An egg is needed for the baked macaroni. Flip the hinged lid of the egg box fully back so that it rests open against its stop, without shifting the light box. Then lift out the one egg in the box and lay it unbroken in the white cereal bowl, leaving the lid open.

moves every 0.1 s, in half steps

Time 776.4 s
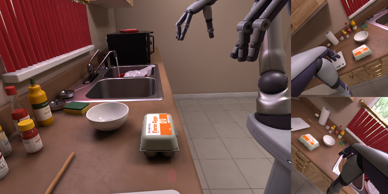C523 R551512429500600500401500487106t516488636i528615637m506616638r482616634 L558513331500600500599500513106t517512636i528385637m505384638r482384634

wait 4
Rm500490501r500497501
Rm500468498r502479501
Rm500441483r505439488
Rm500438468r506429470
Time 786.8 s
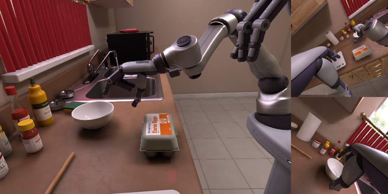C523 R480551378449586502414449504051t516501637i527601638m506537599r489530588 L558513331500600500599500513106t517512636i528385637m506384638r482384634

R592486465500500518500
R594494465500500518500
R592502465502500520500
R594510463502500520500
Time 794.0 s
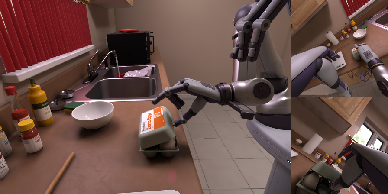C523 R513557360421562504438421503051t516501637i527601638m505537599r489530588 L558513331500600500599500513106t517512636i528385637m505384638r482384634

R462440500
R448440502
R432448503500496492500
R416456503500494484500
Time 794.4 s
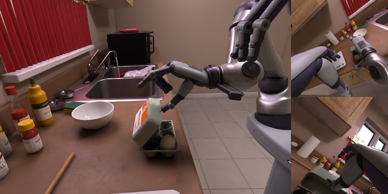C523 R504544360422562504438422502051t516501637i527601638m506537599r489530588 L558513331500600500599500513106t517512636i528385637m505384638r482384634

R408472501502492478500
R402490499502488472500
R402506501502488468500
R408520501502488468500
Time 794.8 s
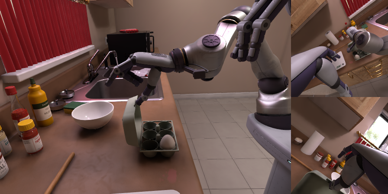C523 R482541361437578500422438496051t516501637i527601638m506537599r489530588 L558513331500600500599500513106t517512636i528385637m505384638r482384634

R422528499502488468500
R436528501502488470500
R466512514502490480500
R488500538502494486500
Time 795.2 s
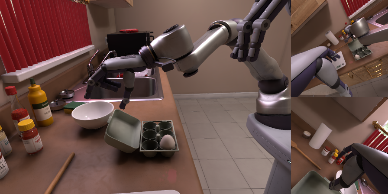C523 R470546362455589497411455488051t516501637i527601638m506537599r489530588 L558513331500600500599500513106t517512636i528385637m505384638r482384634

R501498572502494486500
R503512594502492480500
R503528602502494480500
R505546592502494480500
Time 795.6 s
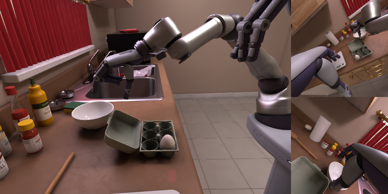C523 R471548380467594496407467483051t516501637i527601638m505537599r489530588 L558513331500600500599500513106t517512636i528385637m506384638r482384634

R505568578502494480500
R503582558502494482500
R500580536502496488500
R500562516
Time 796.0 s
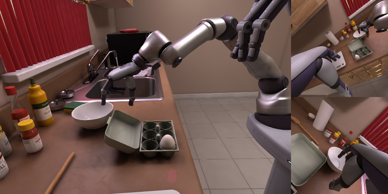C523 R472562393479598496405478479051t516501637i527601638m506537599r489530588 L558513331500600500599500513106t517512636i528385637m506384638r482384634

R502546506
R502530502
R500514500
hold
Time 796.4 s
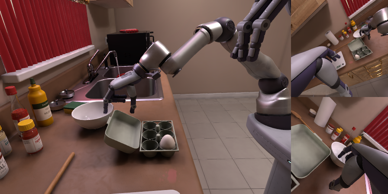C523 R472571394479598496404479479051t516501637i527601638m506537599r489530588 L558513331500600500599500513106t517512636i528385637m505384638r482384634

hold
hold
hold
hold
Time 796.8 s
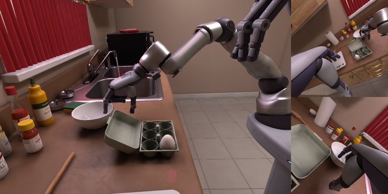C523 R472571394479598496404479479051t516501637i527601638m505537599r489530588 L558513331500600500599500513106t517512636i528385637m506384638r482384634

hold
hold
hold
hold
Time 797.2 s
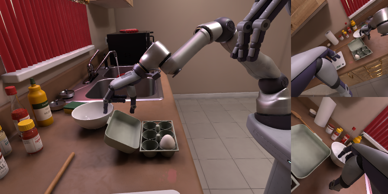C523 R472571394479598496404479479051t516501637i527601638m506537599r489530588 L558513331500600500599500513106t517512636i528385637m506384638r482384634

hold
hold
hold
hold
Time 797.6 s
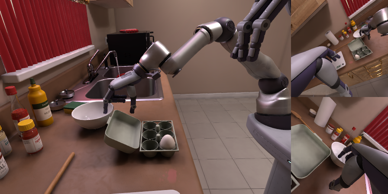C523 R472571394479598496404479479051t516501637i527601638m505537599r489530588 L558513331500600500599500513106t517512636i528385637m506384638r482384634

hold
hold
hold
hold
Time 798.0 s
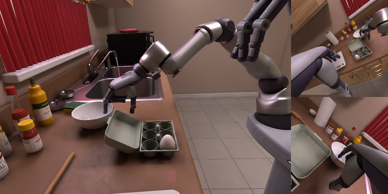C523 R472571394479598496404479479051t516501637i527601638m505537599r489530588 L558513331500600500599500513106t517512636i528385637m506384638r482384634

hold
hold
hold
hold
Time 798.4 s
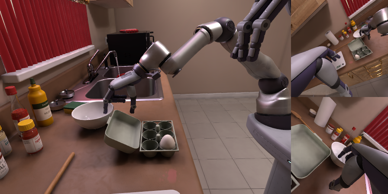C523 R472571394479598496404479479051t516501637i527601638m505537599r489530588 L558513331500600500599500513106t517512636i528385637m506384638r482384634

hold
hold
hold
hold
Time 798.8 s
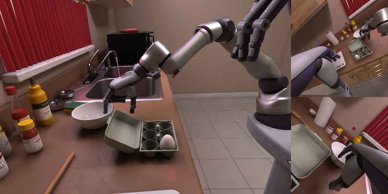C523 R472571394479598496404479479051t516501637i527601638m506537599r489530588 L558513331500600500599500513106t517512636i528385637m506384638r482384634

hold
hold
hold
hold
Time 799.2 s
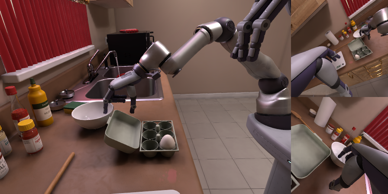C523 R472571394479598496404479479051t516501637i527601638m506537599r489530588 L558513331500600500599500513106t517512636i528385637m506384638r482384634

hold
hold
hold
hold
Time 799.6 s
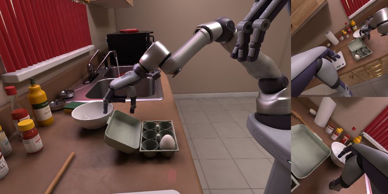C523 R472571394479598496404479479051t516501637i527601638m506537599r489530588 L558513331500600500599500513106t517512636i528385637m506384638r482384634

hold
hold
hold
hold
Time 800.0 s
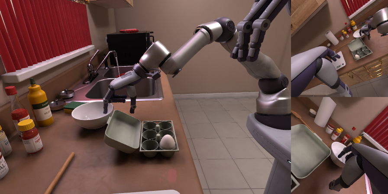C523 R472571394479598496404479479051t516501637i527601638m506537599r489530588 L558513331500600500599500513106t517512636i528385637m506384638r482384634

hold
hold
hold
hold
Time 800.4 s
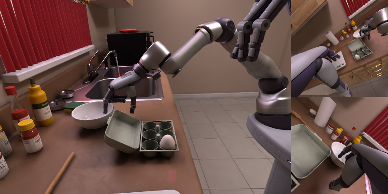C523 R472571394479598496404479479051t516501637i527601638m505537599r489530588 L558513331500600500599500513106t517512636i528385637m506384638r482384634

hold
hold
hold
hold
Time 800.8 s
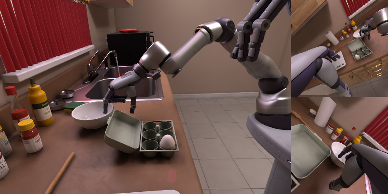C523 R472571394479598496404479479051t516501637i527601638m505537599r489530588 L558513331500600500599500513106t517512636i528385637m506384638r482384634

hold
R512500498
R522500496
R526500496
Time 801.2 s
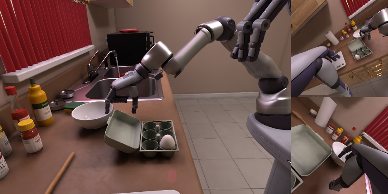C523 R474571394479598496404479479051t516501637i527601638m505537599r489530588 L558513331500600500599500513106t517512636i528385637m506384638r482384634

R522502498
R520500498
R516500498
R510500498
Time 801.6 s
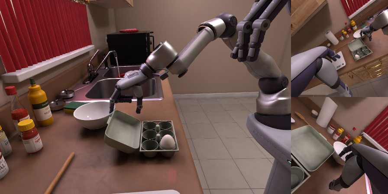C523 R478571393479598496404479479052t516501637i527602638m505537599r489530588 L558513331500600500599500513106t517512636i528385637m506384638r482384634

R506500498i500498501
R504500500i500497501
Ri500497500
hold
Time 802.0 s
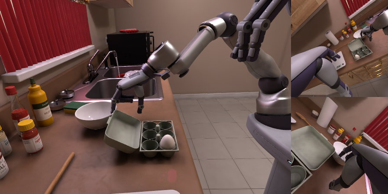C523 R479571393479598496404479479052t516501637i527602639m505537599r489530588 L558513331500600500599500513106t517512636i528385637m506384638r482384634

hold
Ri500498500
hold
hold
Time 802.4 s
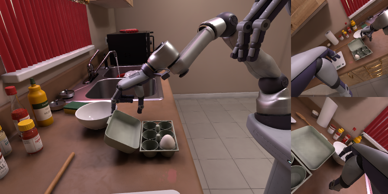C523 R479571393479598496404479479051t516501637i527600638m505537599r489530588 L558513331500600500599500513106t517512636i528385637m506384638r482384634

hold
hold
hold
hold
